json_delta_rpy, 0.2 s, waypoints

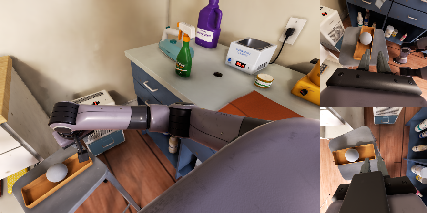R 547 8 813, 42 7 -91, 17 -99 0, 24. L 496 262 793, 14 -81 -57, -98 -17 1, 24. Head -35 42. Camera 127 -48 1260, 61 -43 -67, -57 -82 0

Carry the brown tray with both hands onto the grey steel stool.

{"done": true}
